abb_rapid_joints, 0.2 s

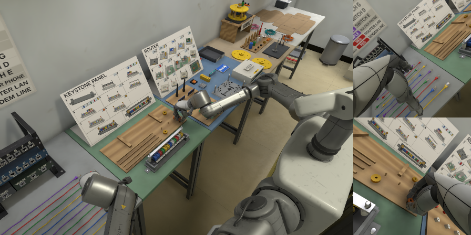R joints 52 54 -72 107 30 -64 77, 679 -212 33, 0 -1 -100, 100 0 0, 8, tips 16 38 134, 25 62 135, 6 62 135, -11 44 66. L joints 49 97 -62 129 59 -44 51, 562 397 191, -1 0 -100, -98 20 1, 104, tips 9 10 133, 25 -112 135, 6 -113 135, -11 -113 131. Torso joints 765. Base. Camera 122 562 995, 43 -57 -71, -77 -64 5
T_ROB_R: MoveAbsJ [52.2,53.6,-72.2,106.8,29.7,-64.3,77.1], vmax, fine, tool0;
T_ROB_R: g_MoveTo 8.1;
T_ROB_R: Set_thumb [16.5,37.5,133.6];
T_ROB_R: Set_index [25.5,61.9,135.3];
T_ROB_R: Set_middle [6.3,61.8,134.8];
T_ROB_R: Set_ring [-10.7,43.9,66.1];
T_ROB_L: MoveAbsJ [49.1,96.9,-62.1,129.5,59.5,-44.1,50.6], vmax, fine, tool0;
T_ROB_L: g_MoveTo 103.7;
T_ROB_L: Set_thumb [8.8,10.0,133.1];
T_ROB_L: Set_index [24.9,-112.4,134.9];
T_ROB_L: Set_middle [6.5,-112.6,135.3];
T_ROB_L: Set_ring [-11.4,-113.2,131.3];
Set_torso [764.7];
Set_base [0.0,0.0,0.0];

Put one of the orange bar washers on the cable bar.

T_ROB_R: MoveAbsJ [54.8,55.4,-71.1,109.8,33.1,-66.9,76.6], vmax, fine, tool0;
T_ROB_R: g_MoveTo 0.0;
T_ROB_R: Set_thumb [17.3,49.2,130.4];
T_ROB_R: Set_index [23.8,54.3,132.7];
T_ROB_R: Set_middle [6.2,56.5,132.4];
T_ROB_R: Set_ring [-10.7,44.4,63.2];
T_ROB_L: MoveAbsJ [49.1,96.9,-62.1,129.5,59.4,-44.0,50.7], vmax, fine, tool0;
T_ROB_L: Set_thumb [8.8,9.9,133.1];
T_ROB_L: Set_index [24.9,-112.5,134.8];
Set_base [0.1,0.0,0.0];
